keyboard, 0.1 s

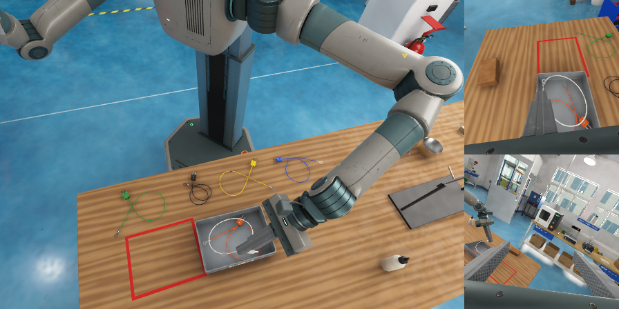R -466 308 409, 57 13 -81, -75 -32 -58, 128. L 70 677 144, -63 74 -25, -37 -1 93, 0. Camera 780, 5 85 53, 100 -6 0

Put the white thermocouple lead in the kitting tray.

L> f13 w2
